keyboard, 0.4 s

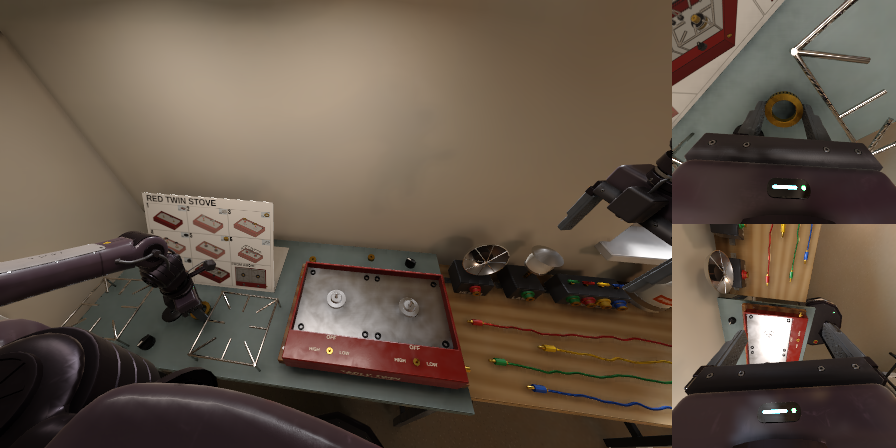R 411 281 224, 0 100 0, 8 0 -100, 110. L -410 667 308, 0 100 0, 62 0 -79, 53. Base. Camera 698, 0 70 71, 100 0 0

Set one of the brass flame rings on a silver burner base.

R> s1 L> d37 r79 s1 x12
